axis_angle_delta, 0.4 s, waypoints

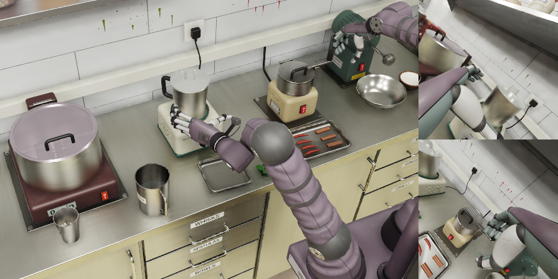R 655 -240 330, 9 3 -100, 94 33 9, 49, tips 15 10 140, 21 74 141, 4 74 141, -12 74 136, -27 77 121. L 644 305 259, 89 -41 -20, -43 -89 -14, 114, tips 15 48 120, 21 -134 123, 3 -134 123, -13 -134 119, -31 -134 100. Camera -547 835 1399, 65 -30 -70, -40 -92 3

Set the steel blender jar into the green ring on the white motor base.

done
